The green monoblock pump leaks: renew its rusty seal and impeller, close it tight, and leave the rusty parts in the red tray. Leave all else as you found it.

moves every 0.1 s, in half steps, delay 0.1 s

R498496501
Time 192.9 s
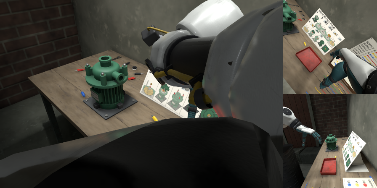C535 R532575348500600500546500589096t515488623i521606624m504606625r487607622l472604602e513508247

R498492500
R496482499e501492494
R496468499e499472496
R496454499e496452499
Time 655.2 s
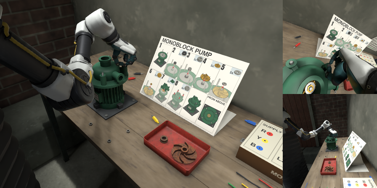C535 R481603450491600501593508535002t518534605i519558607m507545563r490542556l478542551e452576364

R500500500507408498500t500495502i499504500
R500498500509390498500t500496500
R498496501510386500500i500503500
R496494501510388500500t500500499i500502500m500499503r500500502l501500501
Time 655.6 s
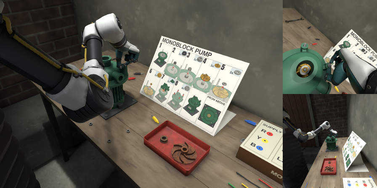C535 R482604451492600499551504586008t518530606i518562607m507545563r490541557l478541552e466575353

R496494501510400502500m500499505r500500503
R496494501510410502500m500499505r500500503l500500502
R498494501510416502500t499504501i500496501m499500509r500500507l500498507
R497494503508418500500
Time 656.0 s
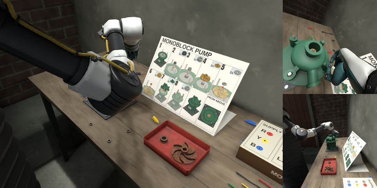C535 R481604451492600500483499598008t518530606i518563607m507543568r490540561l478541554e483564347

R498494501508418500500t499504500i500495500
R498494501508422502500i500500499m500500501
R498494500506432501500t501500499i501497498
R496496499504468501500t501503498i501493497m500500497r500500497l501501498
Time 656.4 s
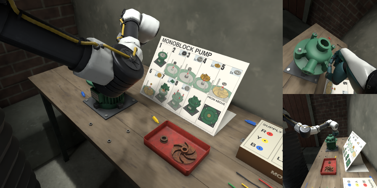C535 R481604452491600500432494573003t517534606i518561608m506543574r490540566l478539559e484558357

R496496499500518500500t501507496i502490495
R499496496494556499500t500506497i501494497m500500497l501501497
R500496494494574500500i501494497m500500497r499500497
R500498494494580500500t501507496i501493496m500500497l500500498
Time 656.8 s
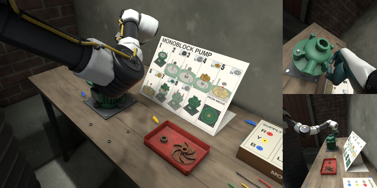C535 R481604452492600500445495583002t518534606i519558607m506543571r491540563l479540557e484559356

R499498496494584500500t501506497m500500497r500500497l500500498
R497498497494586500500m500500497r500500497l500500498
R497498497494586500500m500500497l500501498
R497498495492598500500t501508497i502490496m500500497r500501497l500501498
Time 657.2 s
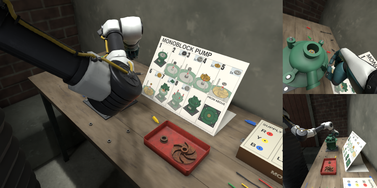C535 R481604451491600500502500600001t518535605i518559607m506543567r490540559l479540554e483564347

R497498495490608500500m500500497l500501498
R497498497490614500500
R497500497490618500500t500508496i501490495m500501499r500501499l500501498
R495500497492602498500
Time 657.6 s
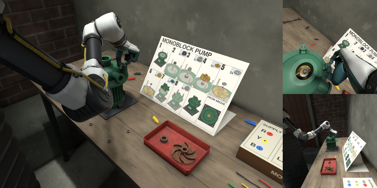C535 R481603451491600500572507569001t518534606i519558608m506544563r490541557l478541552e465575354

R497500497492576498500t500507496i501492495
R497500497496526499500t500503498i501497498l500500501
R499498498502474499500t500499500i500501500m500499500r500499500
R500498500506428500500t500497501i500503500
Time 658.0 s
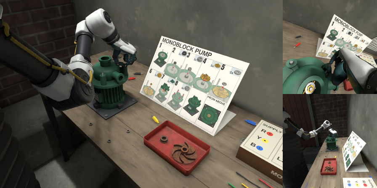C535 R481603450491600500592508538002t518534606i518558608m506544563r490542557l478542551e452576364

R500498500508398500500t500495501i500505500
R500496500511386499500t501495501
R498494500512386501500t501498500
R496494501512394501500i500502500m500500502r500500502l500499501
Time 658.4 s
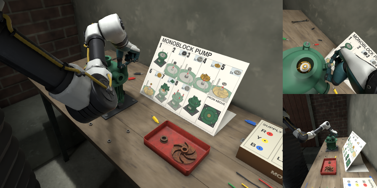C535 R482604451492600499544504590009t518529607i518563608m506543563r490541557l478542552e469574352

R496494501510406500500t499501499i499501500m500500506l500500502
R495494503510414500500t499505500i500495500m500500511r500499509l501497508
R497494503508416502500t499505500i500495500
R498494501508418502500i501495500
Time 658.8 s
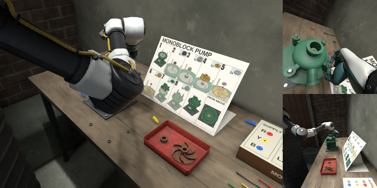C535 R481604451492600500477498597005t518531606i518561608m506543572r490540563l478540557e484563348

R498494501508418502500t500502500i500500499
R498494500508426500500t500499499i500498499
R496494499506438501500t501502498i501494497m500500498r500501498l500501498
R496494499504462501500t501506496i502491496m500500497r500500497l501500497
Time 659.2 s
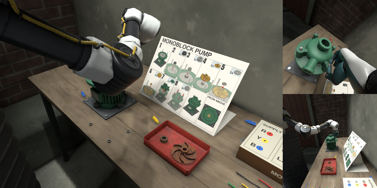C535 R481604451492600500429494570003t518533606i518560608m506543574r490540566l479539560e484558358

Rt501507497m500500497l501500497
Rt500505498i501494498m500500497r500500497l501501497
Rt499503499i500496499m500500497r500500497l501500497
R497498497500502500500t500505498i500494497m500500497r500500497l500500498
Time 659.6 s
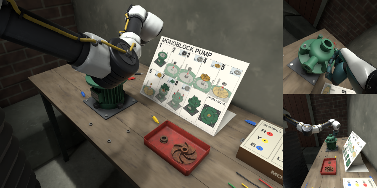C535 R481603452491600500421493561001t518534606i519558608m506543570r490540562l479540556e481557363

R499498498498512500500t500508496i501490495m500500497r500500497l500500498
R499498498498524500500t501513493i502487492m500500497l500501498
R499498498498534500500t501512494m500500497r499501498l500501498
R499498496498540500500t502513493m500500497r499501498l500501498
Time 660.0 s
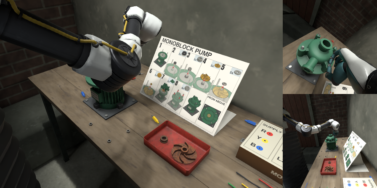C535 R481603452491600500429494570001t517534606i524557607m506543566r491540559l479540553e483558361

R497500495496542499500t503515492i495488492m500501498
R497498497496542499500t505516490i495487491m500501498r500501499l500501499
R499498498498544500500l500501499
R502500499498544500500m500501499r500501499
